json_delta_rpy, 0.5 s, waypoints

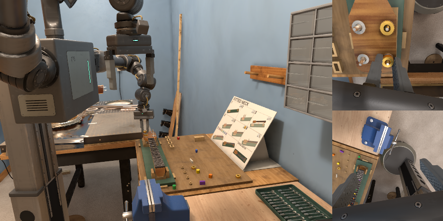R 381 -280 1342, 0 0 -100, -70 -72 0, 110. L 302 412 981, 0 0 -100, -100 3 0, 19. Base. Camera 502 -921 1417, -5 97 -23, 100 4 -4

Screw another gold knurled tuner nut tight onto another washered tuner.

{"right": {"position": {"x": 0.1, "y": -0.2, "z": -0.2}}, "left": {"position": {"x": 0.2, "y": 0.1, "z": 0.5}, "rotation": {"roll": 0.0, "pitch": 0.0, "yaw": -35.1}, "grip": 0.31}, "base": {"forward": 0.4, "left": 0.0, "turn_left": 0.0}}
